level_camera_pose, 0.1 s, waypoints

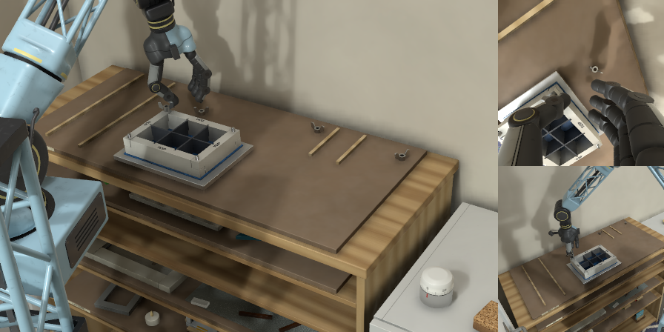R -210 905 1740, 16 98 6, 93 -17 34, 32, tips 0 -30 176, 30 25 178, 0 26 178, -30 25 178. Camera 1010, -3 54 84, 100 6 0
R447726685516598506593483534032t500500500i500500500m500500500r500500500

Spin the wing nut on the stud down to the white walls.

R448726679515599503593485534029t500504499
